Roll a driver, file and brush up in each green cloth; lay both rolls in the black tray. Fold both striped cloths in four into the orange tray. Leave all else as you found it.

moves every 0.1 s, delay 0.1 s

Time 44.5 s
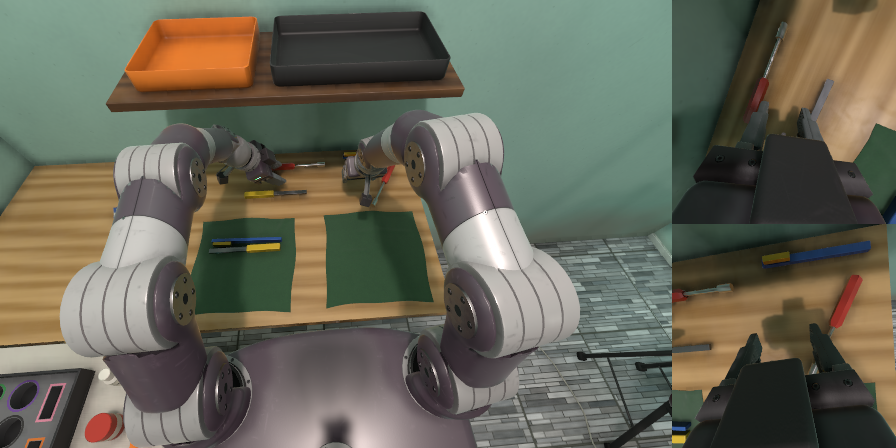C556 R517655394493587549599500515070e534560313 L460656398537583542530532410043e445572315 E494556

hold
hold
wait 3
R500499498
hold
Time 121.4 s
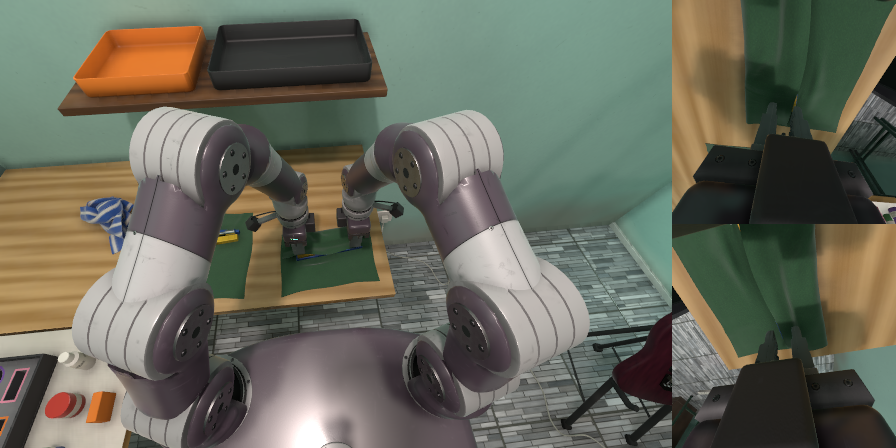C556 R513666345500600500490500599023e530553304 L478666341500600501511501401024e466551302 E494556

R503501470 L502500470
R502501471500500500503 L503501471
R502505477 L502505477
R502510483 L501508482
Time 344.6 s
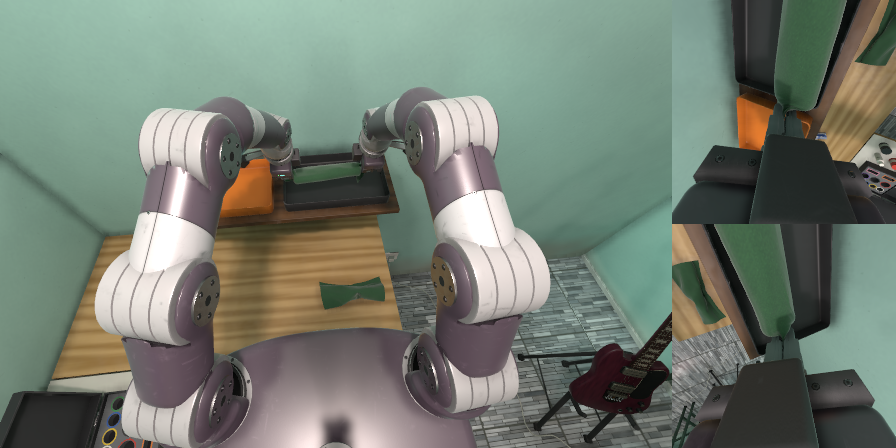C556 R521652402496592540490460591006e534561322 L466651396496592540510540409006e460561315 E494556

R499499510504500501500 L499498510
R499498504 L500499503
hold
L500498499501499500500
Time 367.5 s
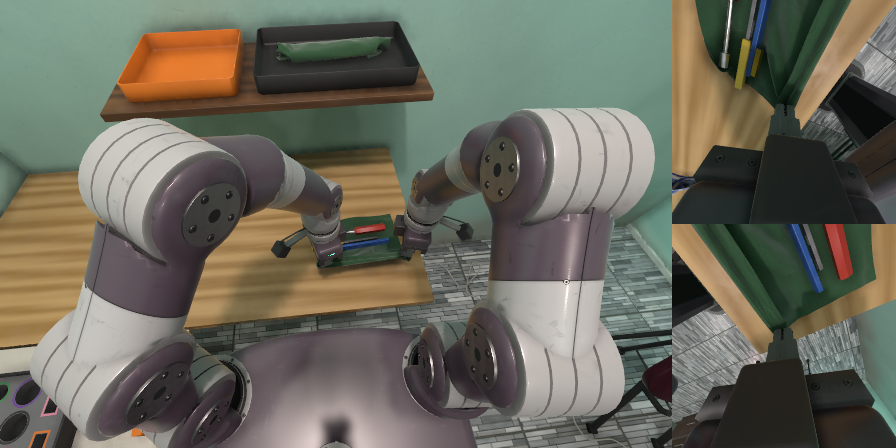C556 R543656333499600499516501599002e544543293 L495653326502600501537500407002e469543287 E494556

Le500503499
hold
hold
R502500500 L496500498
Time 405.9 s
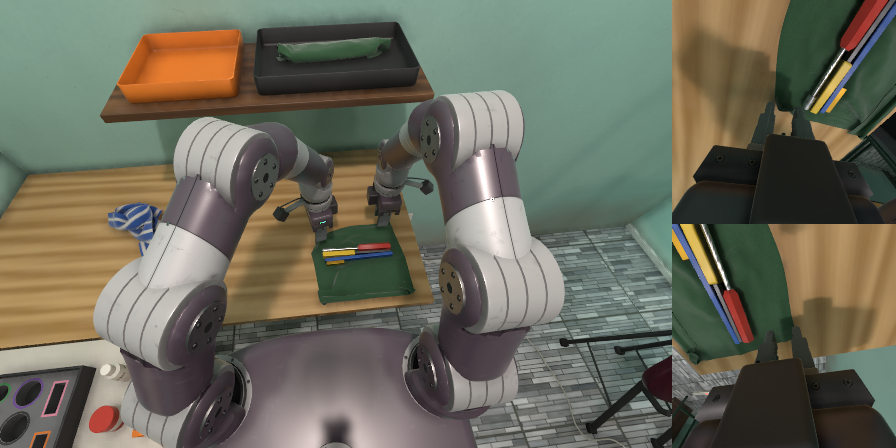C556 R531664363500600500489500599023e538555316 L491665353500600500526500404027e473559308 E494556

L515505497501516500500
L514505497500515499492
L513505497500514499500
L508507498500509500496
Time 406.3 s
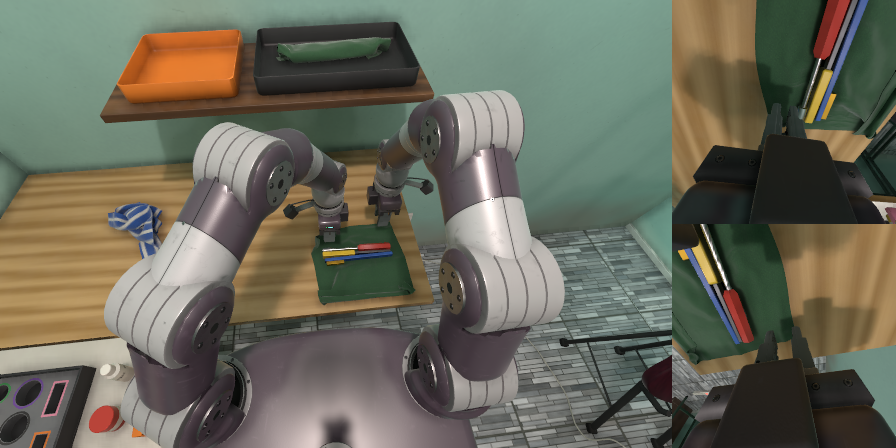C556 R531664363500600500489500599023e538555316 L498668352500600500503500400011e477561308 E494556

L503510498
L501512498500500500497
L500511498
L494506499
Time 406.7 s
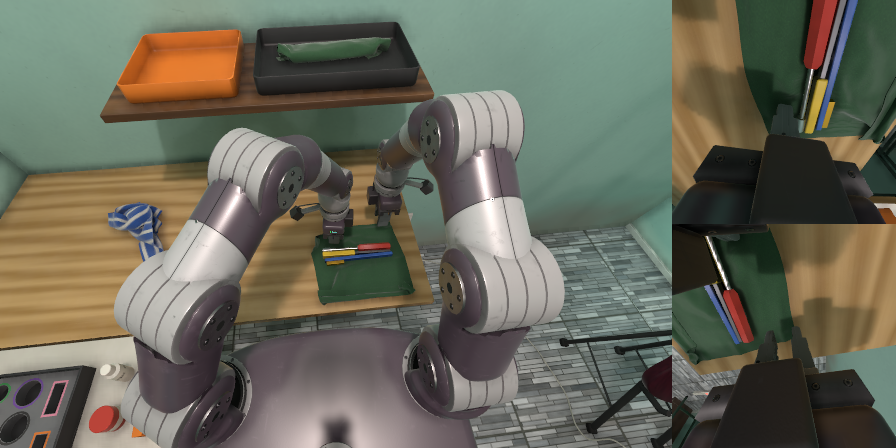C556 R531664363500600500489500599023e538555316 L500673352500600500497500400000e479564310 E494556

L488501500
L486499501
L486499500
L485499501
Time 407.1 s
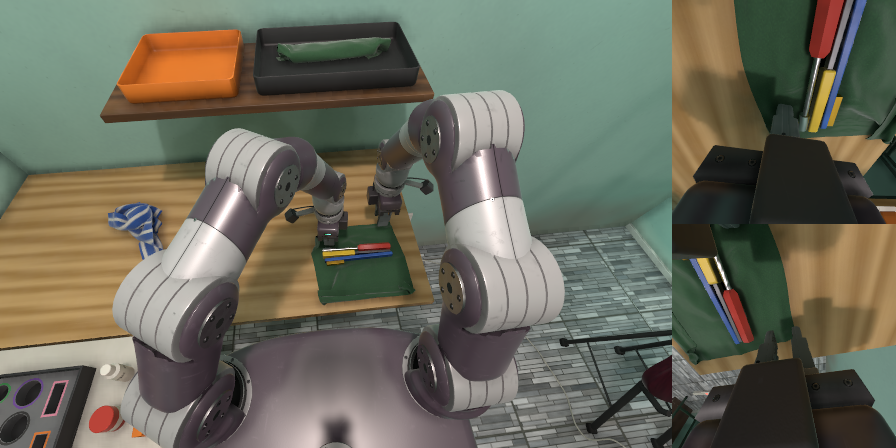C556 R531664363500600500489500599023e538555316 L495674352500600500497500400000e476564311 E494556

L485499502
L485499501
L485500501
L486500501
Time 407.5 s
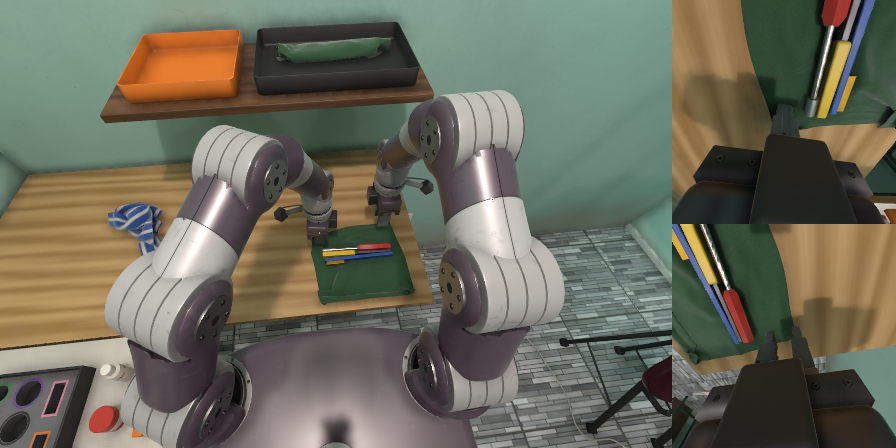C556 R531664363500600500489500599023e538555316 L489674353500600500497500400000e472563311 E494556

L488499502
L489499502
L488499502
L488499501
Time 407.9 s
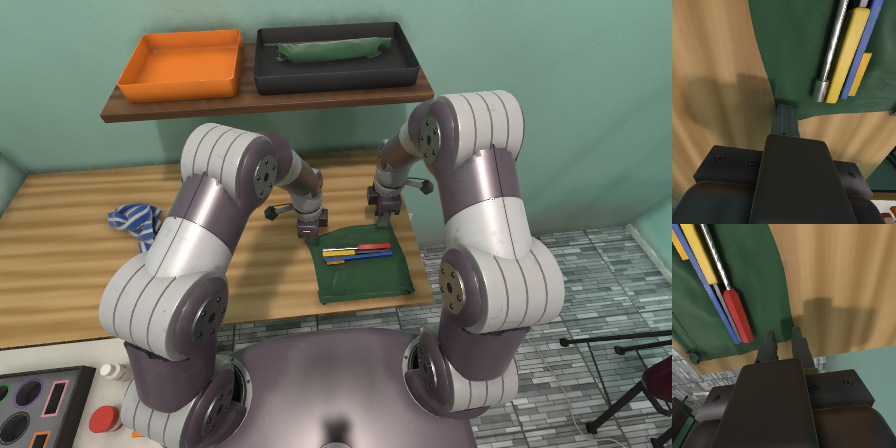C556 R531664363500600500489500599023e538555316 L483674354500600500498500400000e469563312 E494556

L489498501500500500510
L492492502500500500507
L497485502500499500510
L507486501500495500500
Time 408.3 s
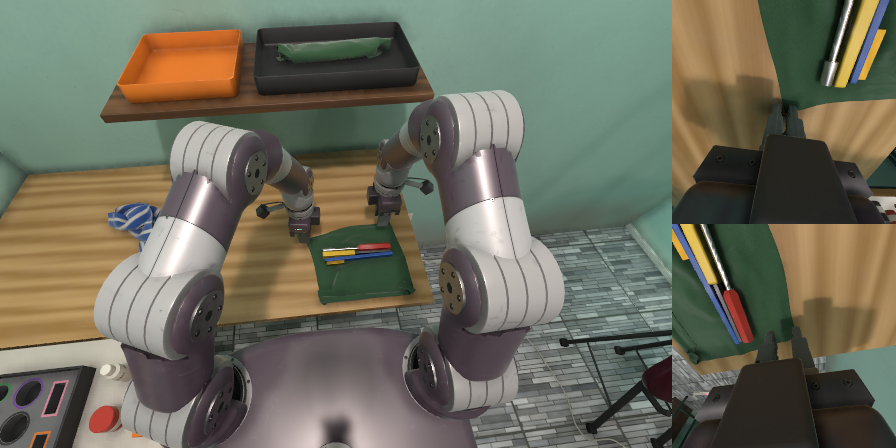C556 R531664363500600500489500599023e538555316 L479672355500600500498500400008e467561311 E494556

L515490501500491500504
L518491502500489500500
L519491502500489500505
L519492502500489500500
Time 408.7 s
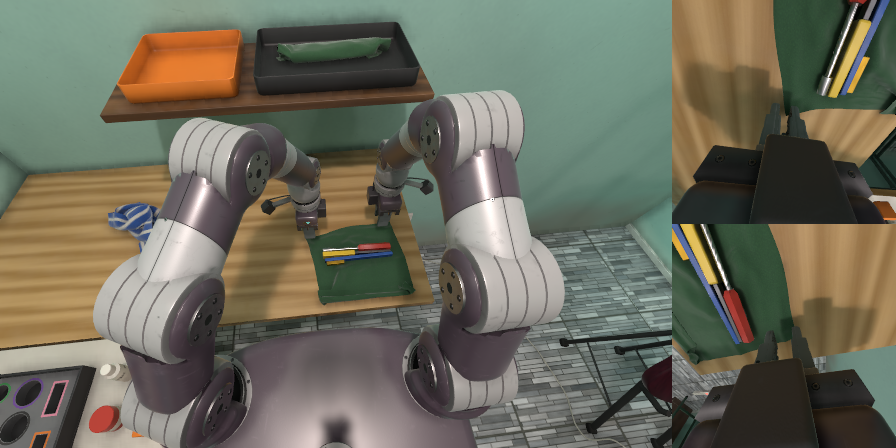C556 R531664363500600500489500599023e538555316 L485667356500600500511500401019e470560310 E494556

L519492502500489500504
L519491502500489500500
L517492502501489500500
L510495500
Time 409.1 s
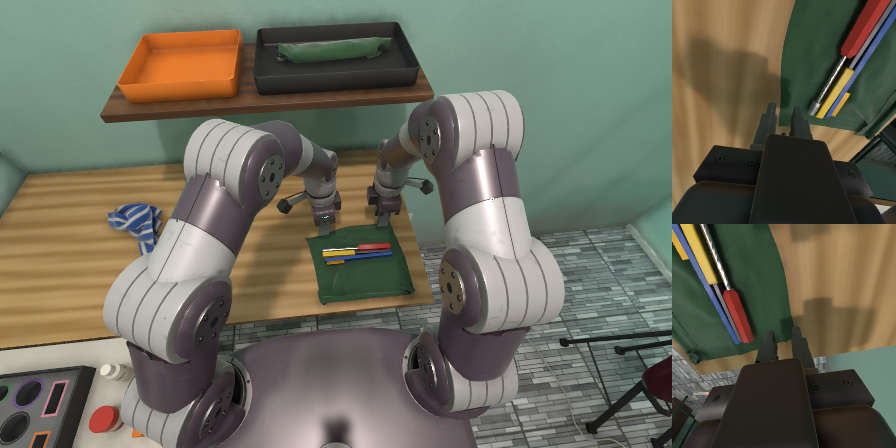C556 R531664363500600500489500599023e538555316 L494664357500600500528500404023e474560309 E494556

L503498499500498499500
hold
hold
R500507499 L499507498500500500500
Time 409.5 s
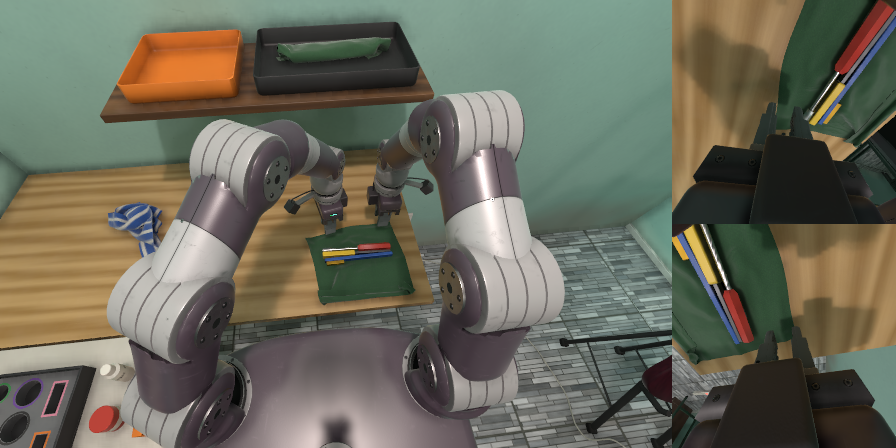C556 R531664363500600500489500599023e538555316 L496663358500600500532500405023e474560309 E494556

R500516498 L499516497500499500500
R500519499500499500500 L500519497500498500500
R500517499 L500518497500498500500
R500512498 L500513497
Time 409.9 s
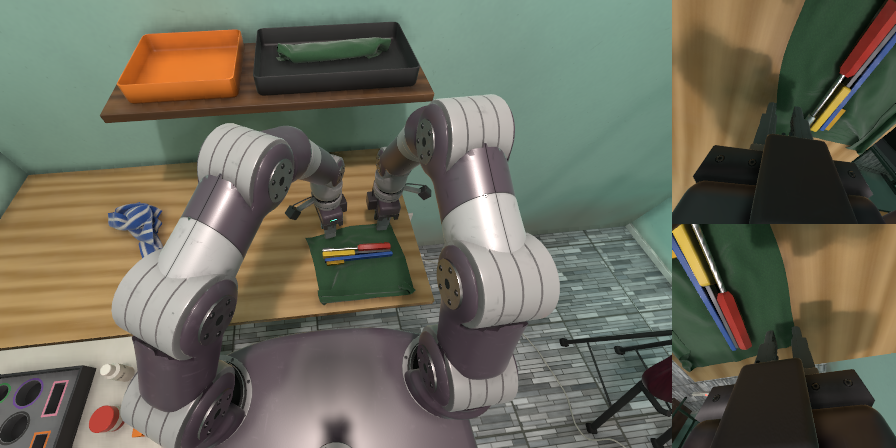C556 R531671363500600500488500599023e537559320 L496670357500600500534500406023e476564312 E494556

R500508499500500500500 L500507498
R500506499 L500506498
R500505499 L499506499
hold
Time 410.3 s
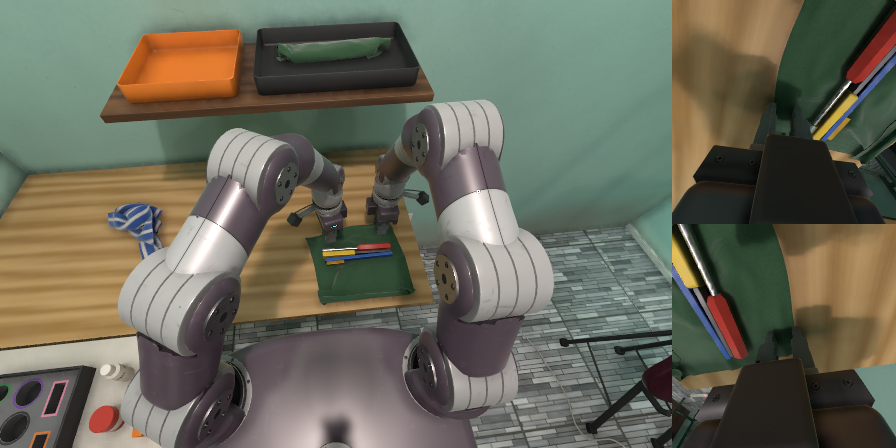C556 R531675363500600500488500599023e537561322 L496674356500600500534500406023e476566313 E494556

hold
hold
R500501497500500500494 L500501497500500500495
R500502495 L501501496
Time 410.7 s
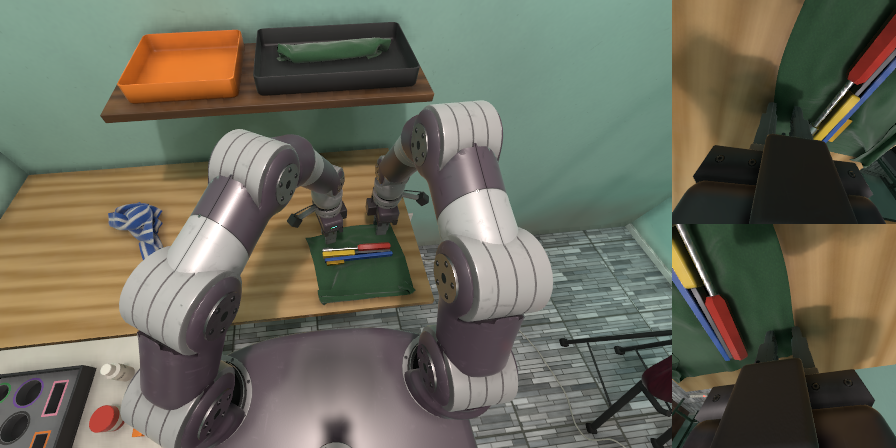C556 R531675363500600500488500599023e537561322 L496674357500600500534500406020e476566313 E494556

R500502494500500500495 L501501494500500501496
R500502493499500500493 L501501493499500501492
R500502494499500500494 L501501495499500500494
L500501497
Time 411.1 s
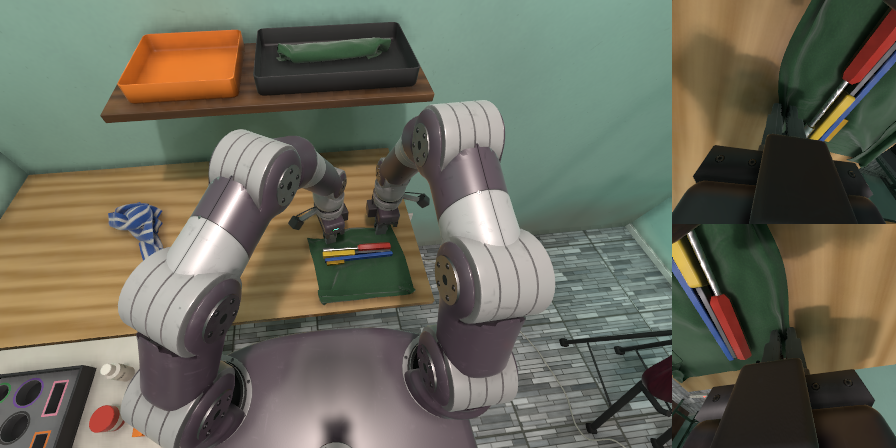C556 R532675361500600500488500599007e537561321 L497674355500600500534500406007e477566312 E494556

R500502497500500500497 L499501498500500500497
hold
R500502497499500500506 L499501498499500500506
R500502498499500500497 L499501498499500500497
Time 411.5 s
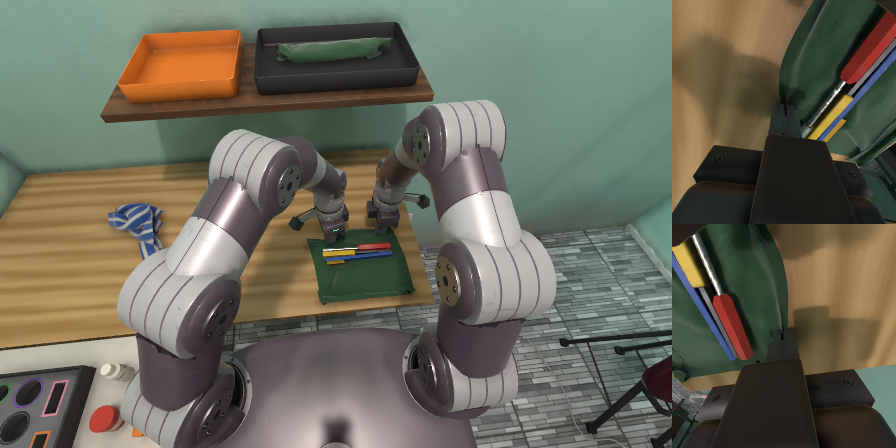C556 R532675361500600500488499599002e537560321 L497674355500600501534500406002e477566312 E494556

R500502498500500500497 L499501498500500500497
hold
hold
R500502499499500500497
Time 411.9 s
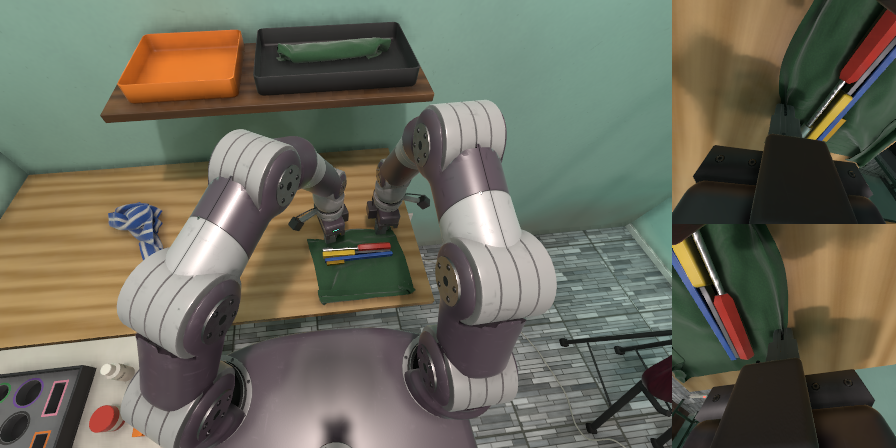C556 R532675361500600500488500599002e537560321 L497674355500600501534500406002e477565312 E494556

hold
hold
hold
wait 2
R500494496 L499495497
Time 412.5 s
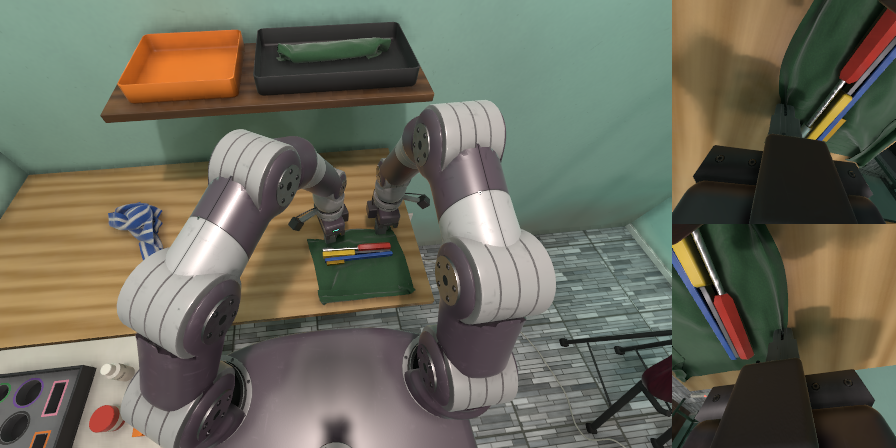C556 R532675361500600500488500599002e537560321 L497674355500600501534500406002e477565312 E494556

R501487494 L500489495
R501482494 L501484495
R501481493 L500484494
R501484489500498499500 L501487491500503500500
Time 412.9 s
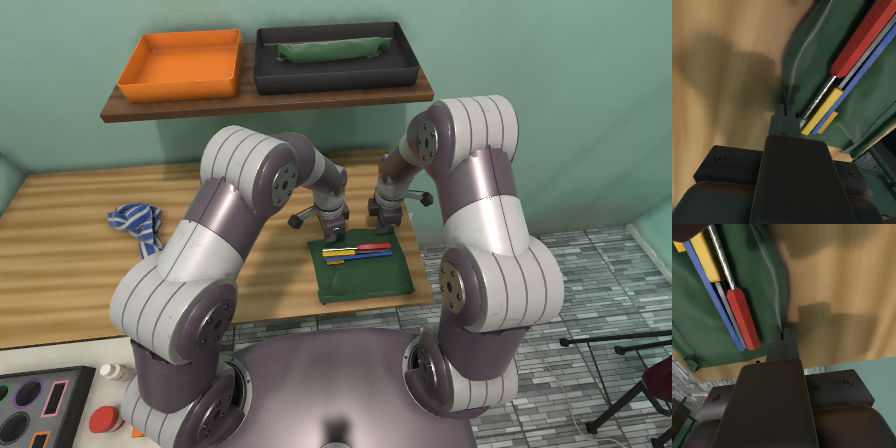C556 R532668358500600500488500599002e538555316 L497669352500600500534500406002e476561309 E494556

R502487484500496499500 L502491488499507500500
R503488481500495500500 L502492487499508500500
R503490480500496500500 L502493487500507500500
R502495482500498500500 L502496486500505500500
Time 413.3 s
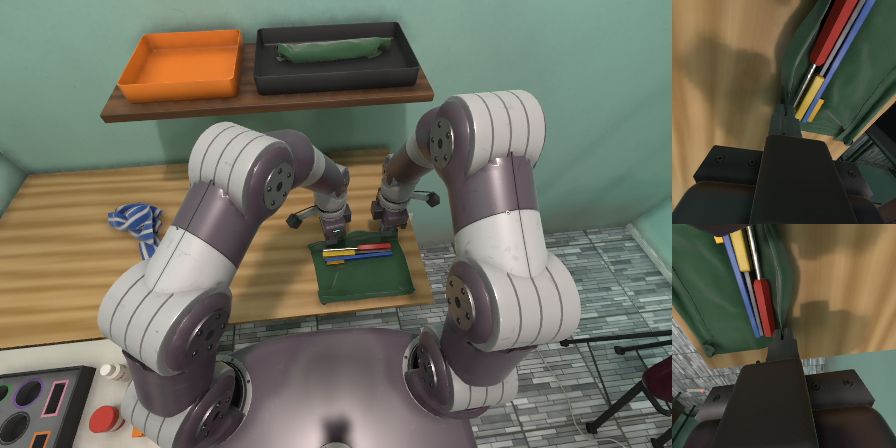C556 R533663351500600500482500598002e539550309 L498665347500600500524500403002e476558305 E494556

R502501484 L502500486500502500500
R502504484 L502502485
R502504484 L502502485
R502505487 L502503486
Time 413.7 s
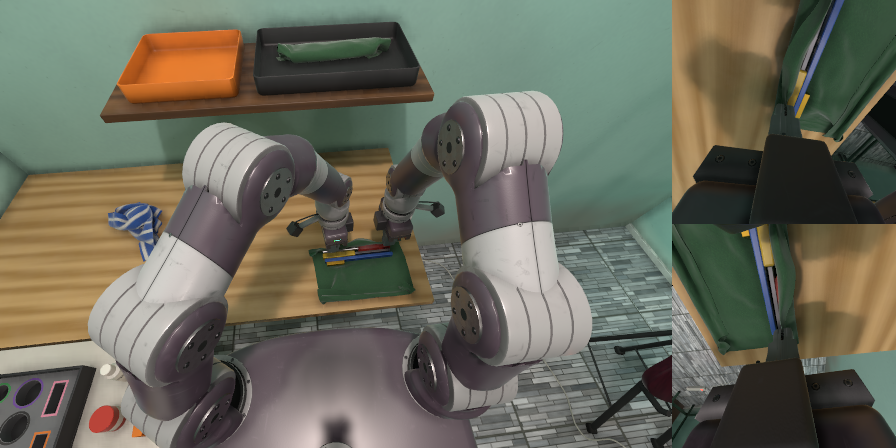C556 R535665344500600500481500598002e540549306 L499666341500600500523500403002e477556302 E494556

R501507491 L502503488
R501507493 L501504489
R501506493 L501504490
R500504495 L501502493
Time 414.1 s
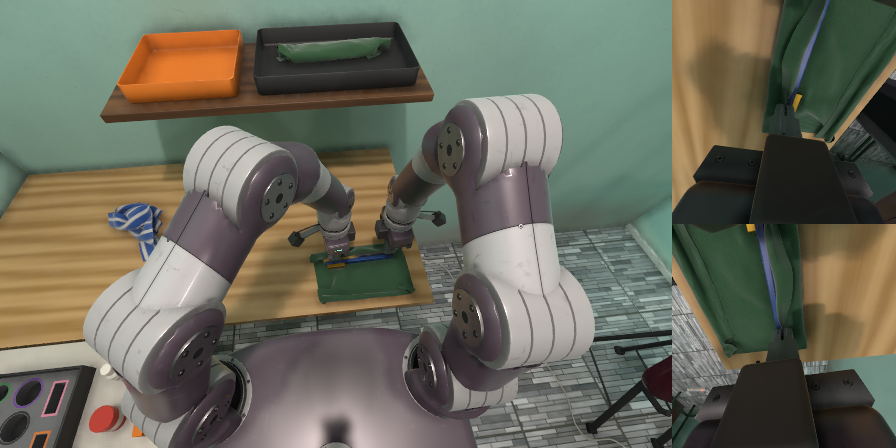C556 R535668341500600500481500598002e540550306 L500668336500600500523500403002e478556300 E494556

hold
hold
hold
R500499499
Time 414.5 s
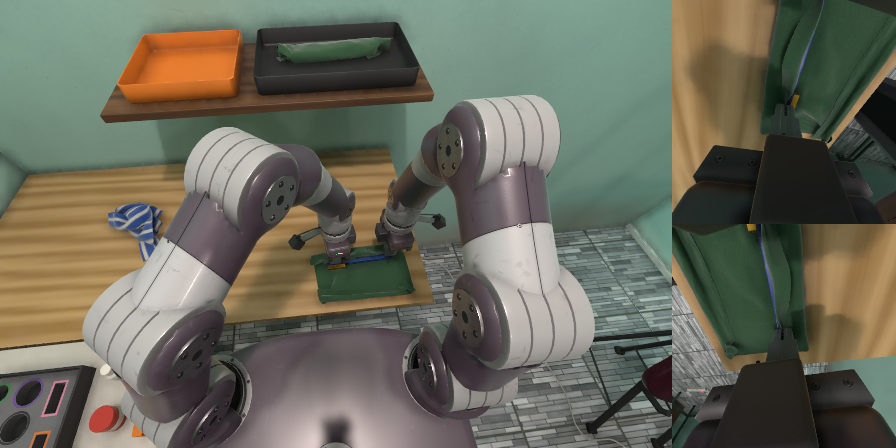C556 R535668341500600500481500598002e540550307 L500668336500600500523500403002e478556300 E494556

R500500498500500500510 L500500498500500500510
R500501497 L500501497
R500502496500499500504 L500502496500500500511
R500501496 L500501496
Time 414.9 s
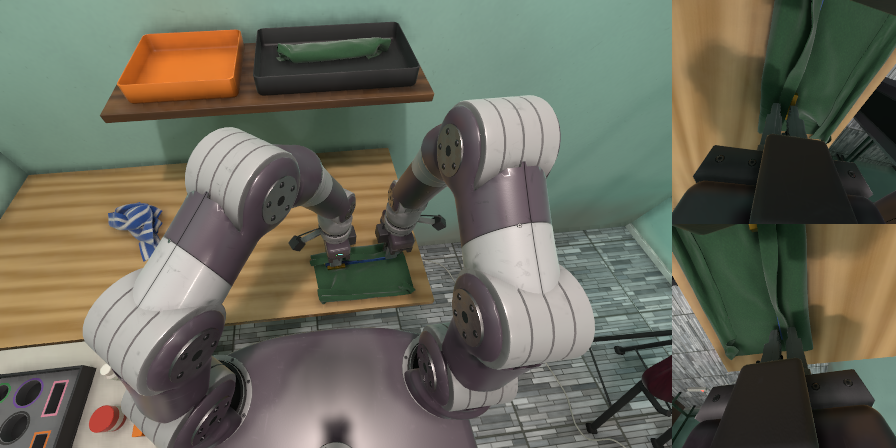C556 R535669340500600500481500598016e540550307 L500669335500600500523500403016e478556300 E494556

R500501496500500500504 L500500496500500500504
R500501496 L500500496
R500501494 L501501494
R500501492 L501501492
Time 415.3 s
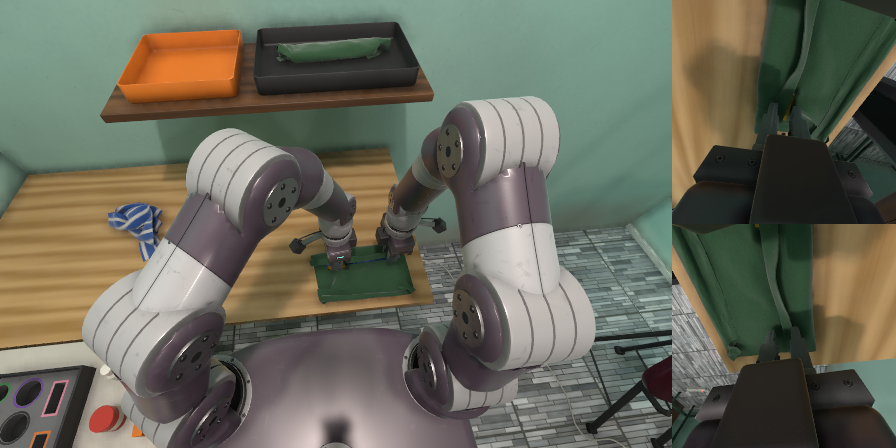C556 R536670338500600500481500598020e540550307 L501669333500600500523500403020e479556299 E494556

R501501491 L501501491
R501501491 L501501491
R501501491 L501501491
R501501492 L500502491
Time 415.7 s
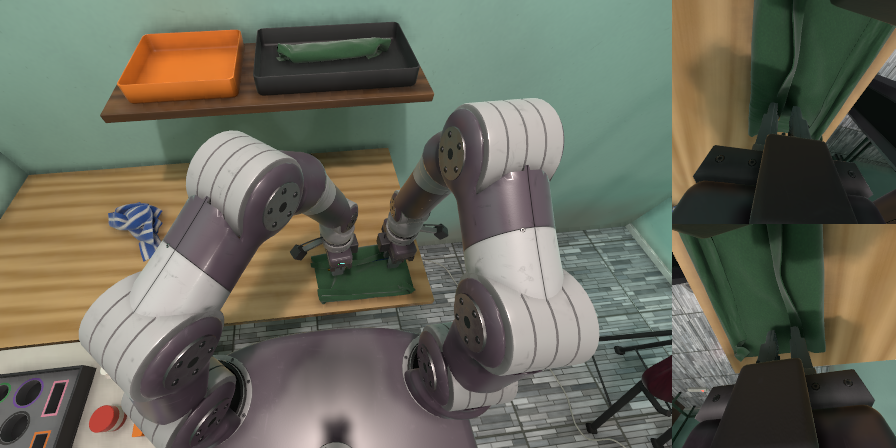C556 R536671334500600500481500598020e540550305 L501670330500600500523500403020e479555298 E494556

R501501492 L500502491
R501502491 L501502492
R501497489500500500503 L501497489500500500503
R501487486 L500488486
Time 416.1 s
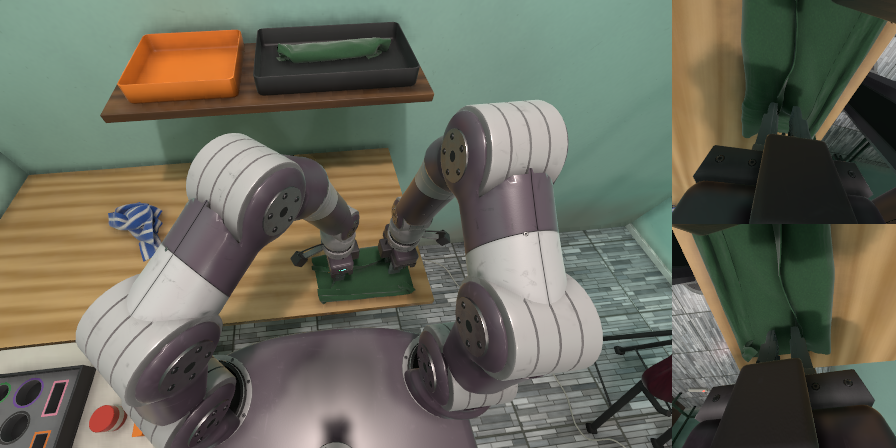C556 R537671330500600500481500598023e540549303 L502670326500600500523500403023e479554295 E494556

R501485487 L499485487
hold
R500498499
hold
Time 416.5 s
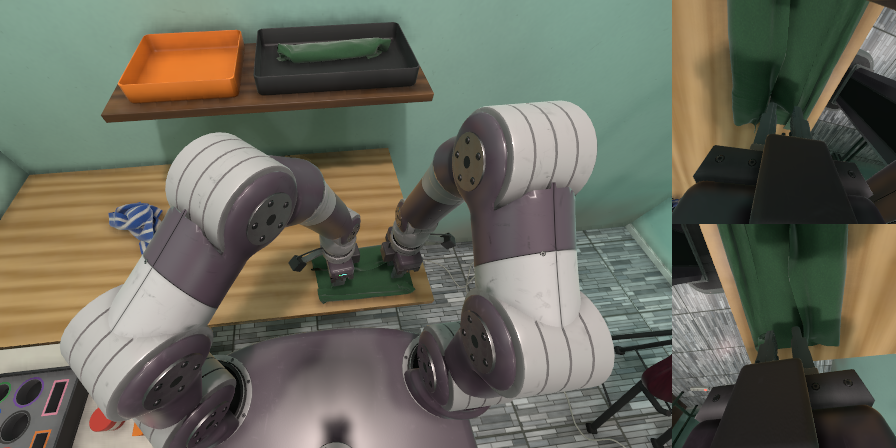C556 R537667328500600500481500598023e541546299 L502666323500600500523500403023e478551293 E494556

hold
hold
hold
R499498493500502500500 L499497493500502500503
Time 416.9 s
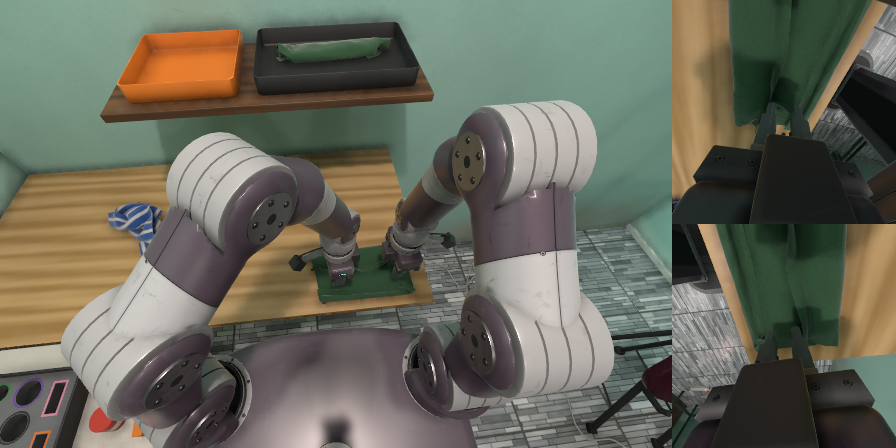C556 R537667328500600500481500598023e541546299 L502666323500600500523500403023e478551293 E494556

R500496487500503499504 L498496488500504500505
R500496484500503499500 L497496485501505500500
R500496484500504500505 L497496485500506500500
R501496484500504500500 L498496486500506500500
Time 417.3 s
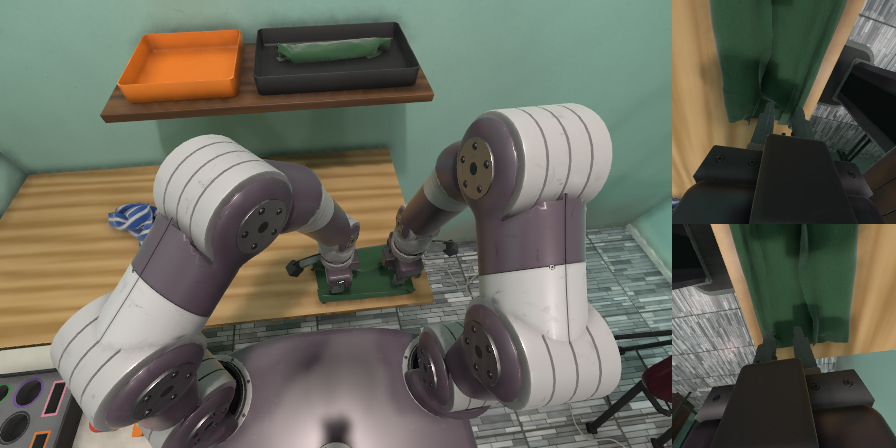C556 R537666322500600500486500599030e541544295 L501665318500600500515500401028e477549289 E494556

R501496485500504500500 L498497487500505500500
R500498491 L499498492
L499499497500501500503
hold
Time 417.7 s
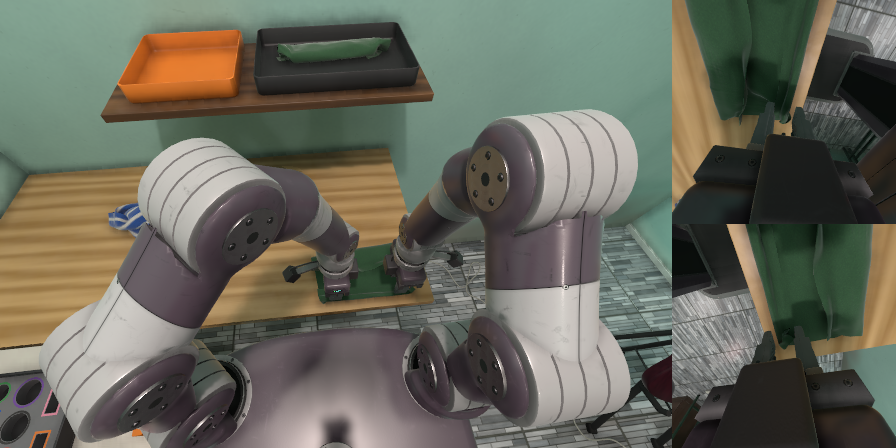C556 R538665318500600500490500599030e541543292 L501664314500600501510501401028e476548286 E494556

hold
R500499499
hold
hold
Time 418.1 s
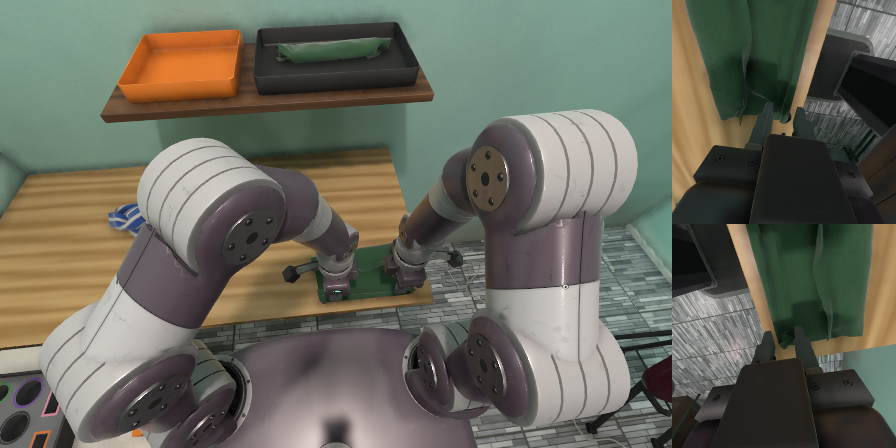C556 R538665318500600500489500599030e541543291 L500664314500600501510501401031e476548286 E494556

hold
R496506499500500500496 L501506500500500500495
R494513498500500500492 L501513500
R493516497500500500495 L501516500499499499495
R493516498 L502515499
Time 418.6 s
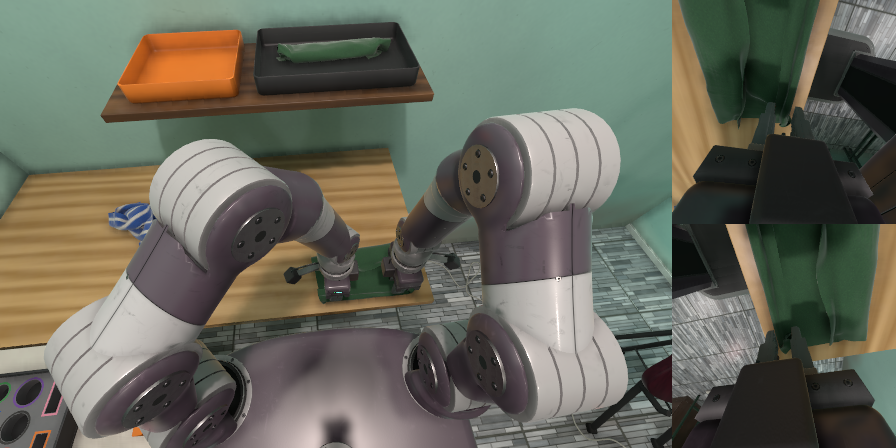C556 R536669317500600500490500599021e539546296 L501668314500600500511500401021e479551289 E494556

R496512498 L501511499
R499507499 L500507499
R500505499 L499506499
R499505499 L500506500
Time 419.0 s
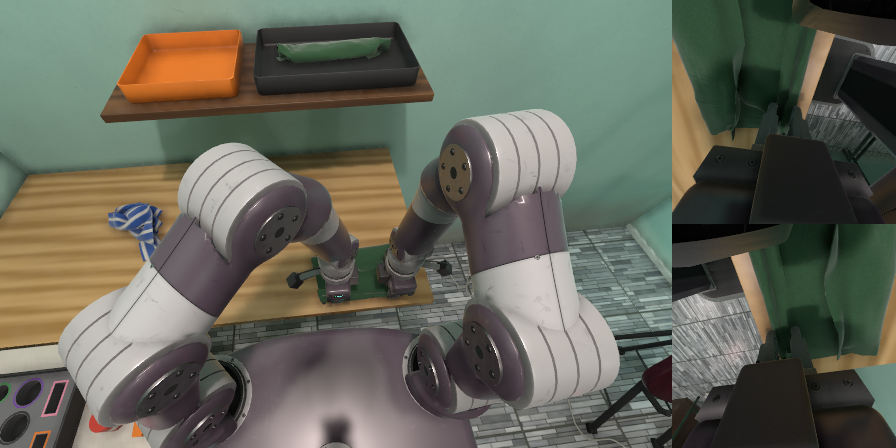C556 R535674317500600500490500599021e538549300 L501673314500600499511499401021e481554291 E494556

R499503500 L500503500
L499501499
hold
hold
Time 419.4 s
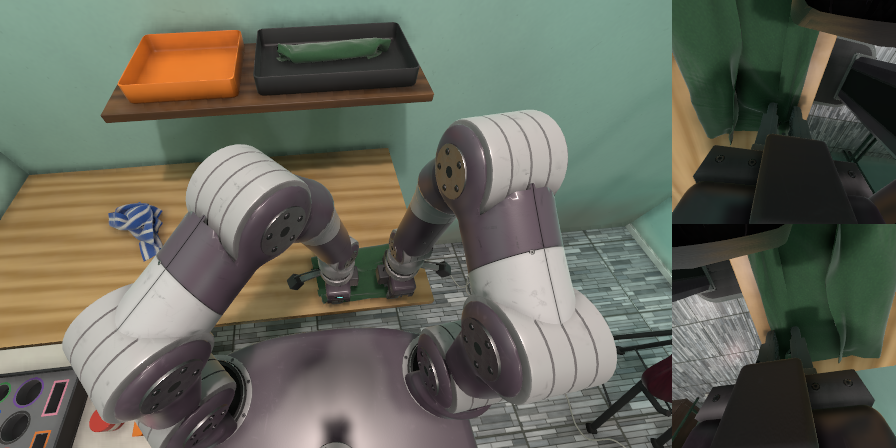C556 R535675317500600500490500599021e538550301 L501674314500600500511500401021e481554292 E494556

hold
hold
R500501498500499500495 L500501498500500500495
R500501496 L500501496
R500501494499500500492 L500500494500500500496
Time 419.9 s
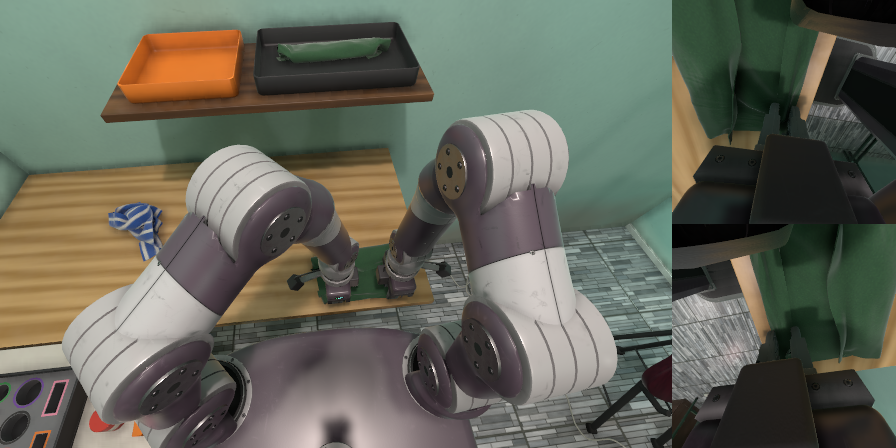C556 R535675316500600500489500599016e538549300 L502674314500600500511500401016e481554291 E494556

R500501494499500500493 L500500494500500500493
R501501496500500500500 L500501496500500500495
R501501497500500500497
L499500498499500500503
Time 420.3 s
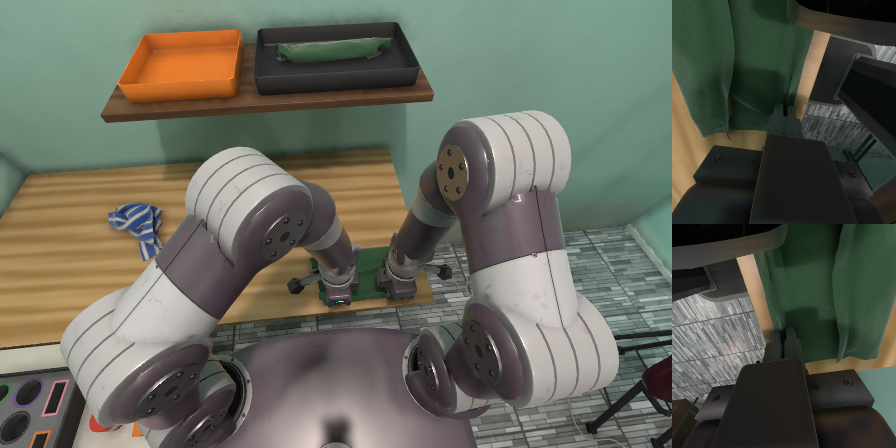C556 R535675315500600500489500599003e538549300 L502674312500600500511500401005e482554291 E494556

R500501498499500500505
hold
R500501499500500500497 L500500499500500500497
hold
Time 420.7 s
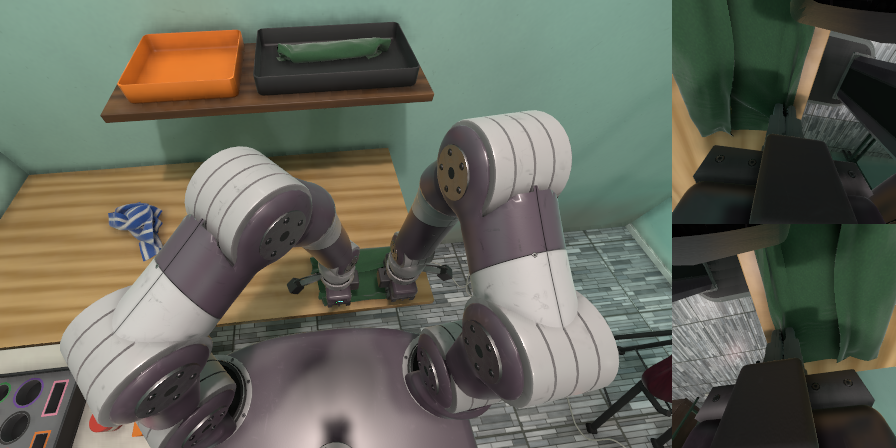C556 R535675315500600500489500599006e538549300 L502674312500600500511500401002e482554291 E494556

hold
hold
L499500500500500500497
R500501499500500500497
hold
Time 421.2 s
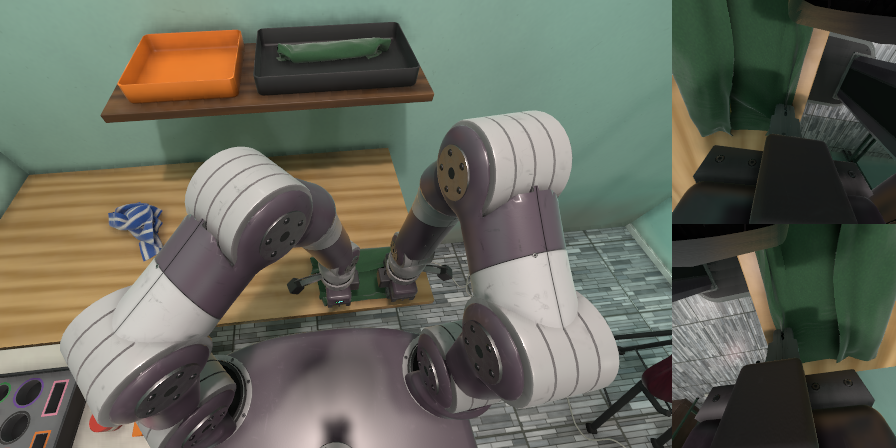C556 R535675315500600500489500599002e538549300 L502674312500600500511500401002e482554291 E494556

hold
hold
hold
R500495500 L500495500
R500490500 L500490500
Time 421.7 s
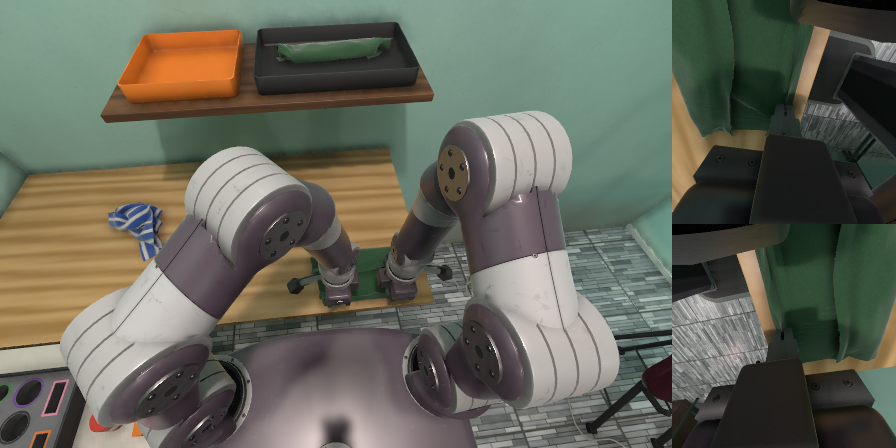C556 R535674315500600500489500599002e538548299 L502673312500600500511500401002e481553290 E494556

R500487500 L499488500
R499485502 L499487502
R498478510 L498482508
R497471517 L497477515
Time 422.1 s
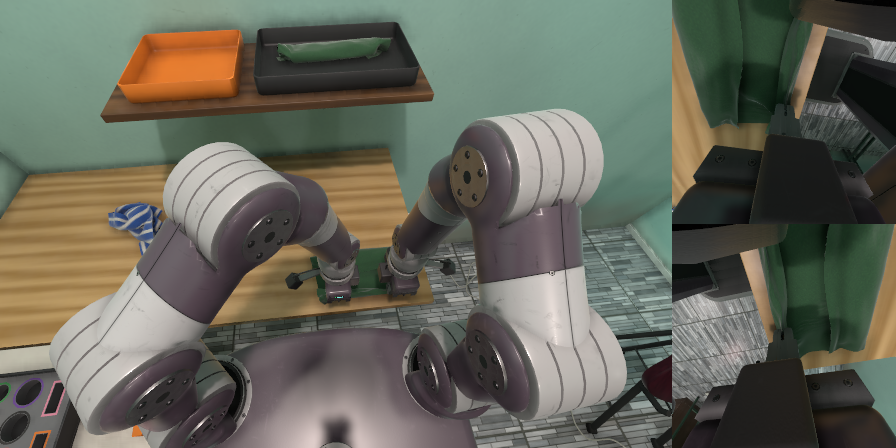C556 R535667317500600500489500599002e540544293 L501667314500600500511500401002e478549288 E494556

R496469521 L497474518
R496471520 L497476517
R498482512 L497485510
R499493504
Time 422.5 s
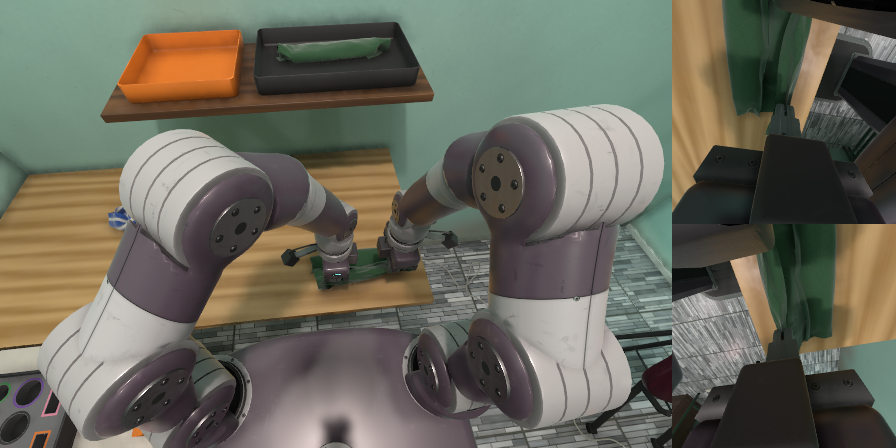C556 R534655325500600500489500599002e541539288 L500658321500600500511500401002e474546287 E494556

hold
L500500499
hold
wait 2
R498493513 L498493510
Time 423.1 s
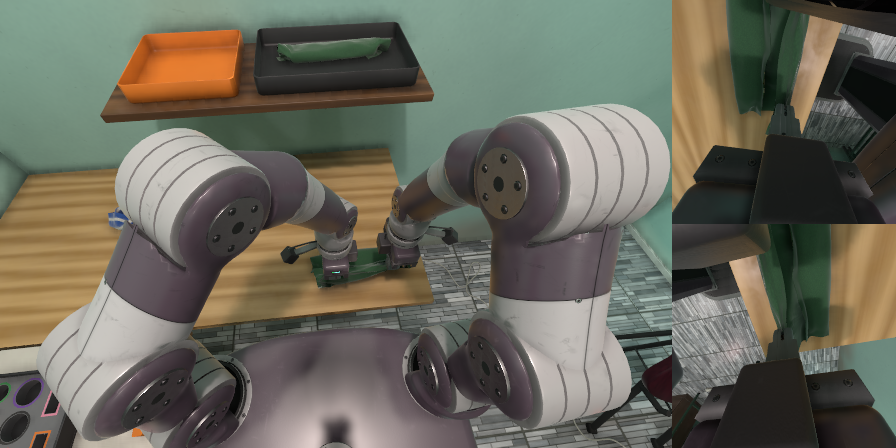C556 R533655325500600500489500599002e541539287 L500658321500600500511500401002e474546287 E494556

R496485526 L496487521
R495483530 L496486525
R495485530 L496488526
R495493535 L495494529
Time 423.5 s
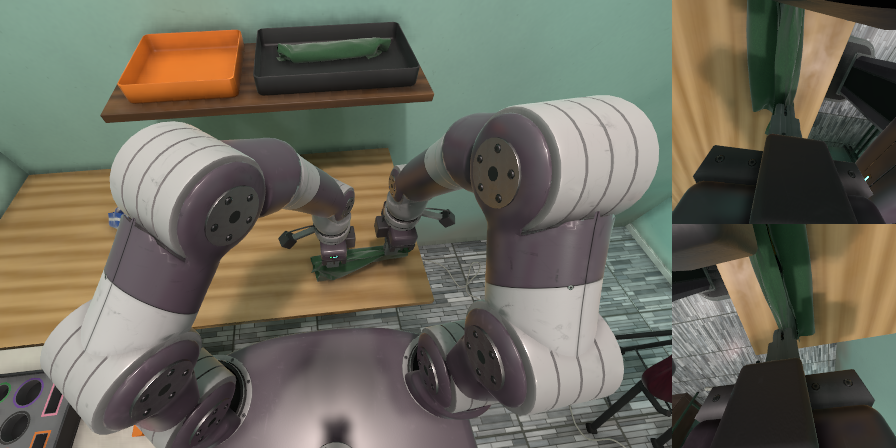C556 R532650335500600500489500599002e540539292 L499653330500600500511500401002e472546290 E494556

R495503539 L495503532
R495513539 L495511534
R496518536 L496514531
R497518525 L497515522
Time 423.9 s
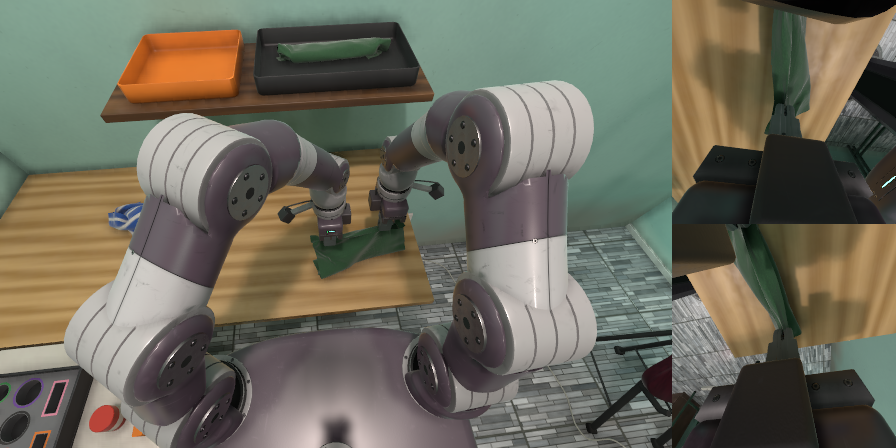C556 R530652352500600499489501599002e538546306 L497655344500600499511499401002e473552300 E494556

R498517515 L497514512
R498516511 L498513508
R499518510 L498515507
R499523509 L498520507
